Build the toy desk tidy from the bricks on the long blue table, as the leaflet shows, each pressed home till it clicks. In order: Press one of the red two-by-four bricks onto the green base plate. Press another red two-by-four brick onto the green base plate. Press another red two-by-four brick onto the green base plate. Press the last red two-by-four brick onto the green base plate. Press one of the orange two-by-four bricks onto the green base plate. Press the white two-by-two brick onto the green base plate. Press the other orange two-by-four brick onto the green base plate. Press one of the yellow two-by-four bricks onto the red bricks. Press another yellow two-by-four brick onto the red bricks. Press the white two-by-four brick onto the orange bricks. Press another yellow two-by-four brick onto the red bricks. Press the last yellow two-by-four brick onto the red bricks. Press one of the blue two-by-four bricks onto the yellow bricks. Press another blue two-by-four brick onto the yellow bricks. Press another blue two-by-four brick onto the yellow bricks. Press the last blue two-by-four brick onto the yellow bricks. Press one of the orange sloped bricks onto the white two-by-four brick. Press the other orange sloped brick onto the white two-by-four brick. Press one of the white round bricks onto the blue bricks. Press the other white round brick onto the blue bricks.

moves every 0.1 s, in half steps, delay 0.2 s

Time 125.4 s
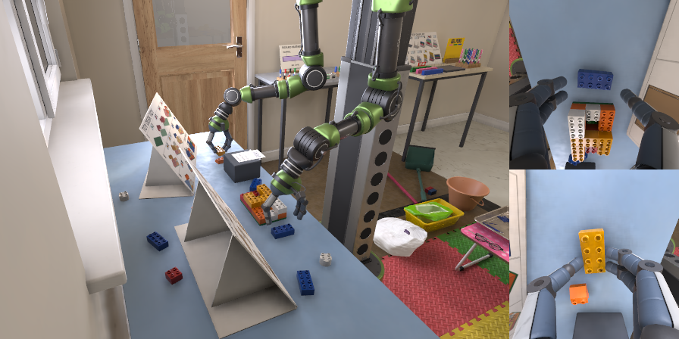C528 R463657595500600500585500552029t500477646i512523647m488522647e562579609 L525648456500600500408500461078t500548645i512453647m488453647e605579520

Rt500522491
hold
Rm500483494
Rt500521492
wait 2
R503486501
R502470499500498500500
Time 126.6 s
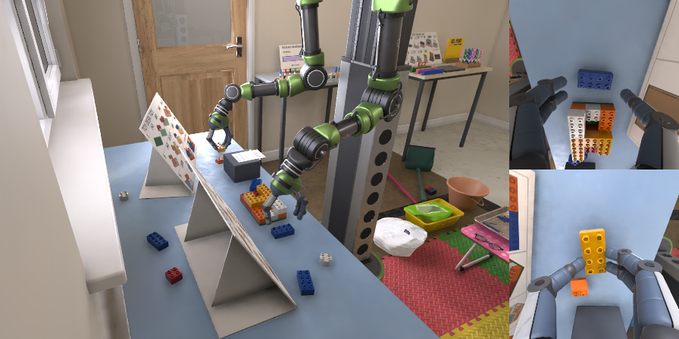C528 R463652595500600500584500555026t500480645i512522647m488522646e562579609 L525648456500600500408500461078t500548645i512453647m488453647e605579520

R539408404500448500500i500481493m500482494
R547422389500446500500
R549440378502446499500
R552454372500446500500
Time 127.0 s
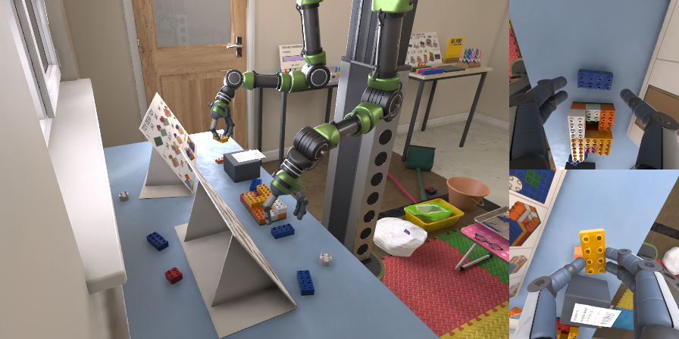C528 R468636583499600501566500575026t500480645i512522647m488522646e565579611 L525648456500600500408500461078t500548645i512453647m488453647e605579520

R554470367500446500500
R555480365499446498500
R555492363499446498500
R555498363499446498500
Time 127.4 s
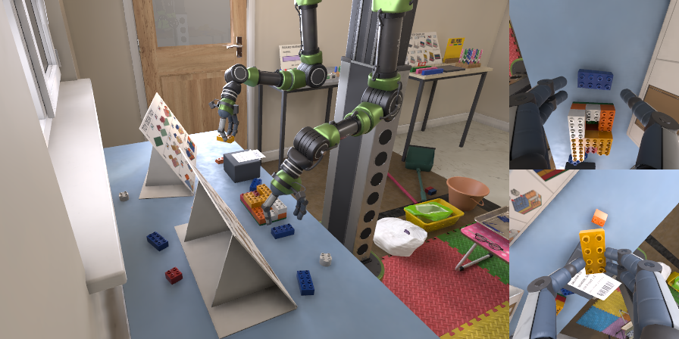C528 R476628562498600502540499592026t500480645i512522646m488522646e561579616 L525648456500600500408500461078t500548645i512453647m488453647e605579520

R555508363499448498500
R555518365499448498500
R555532365499446498500
R554542367499446498500
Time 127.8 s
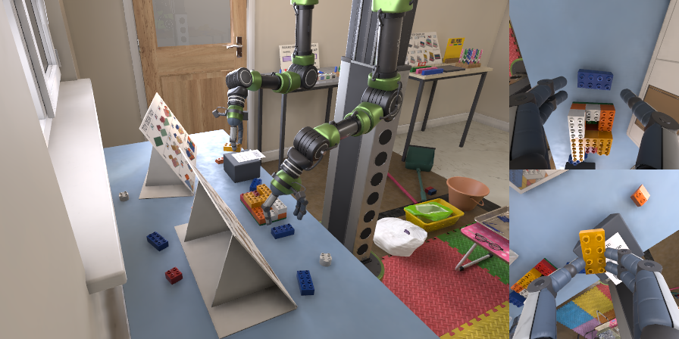C528 R485628539498600503510498599026t500480645i512522646m488522646e552580615 L525648456500600500408500461078t500548645i512453647m488453647e605579520

R551552371499446498500
R549558378499448498500
R542558395499454498500
R537554416499462498500
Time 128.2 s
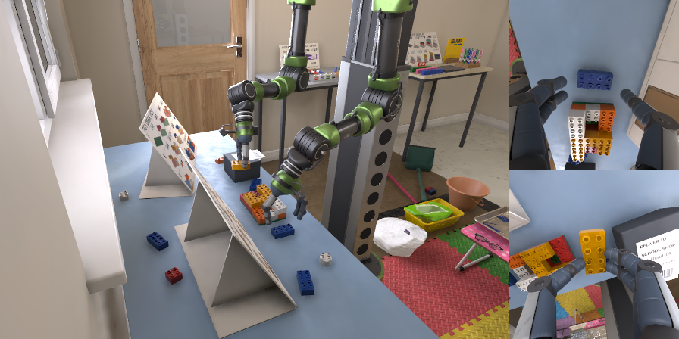C528 R494636517498600503479497598026t500480645i512522646m488522646e542581605 L525648456500600500408500461078t500548645i512453647m488453647e605579520

R524548447500476500500
R518542473
R510536492
R508528499
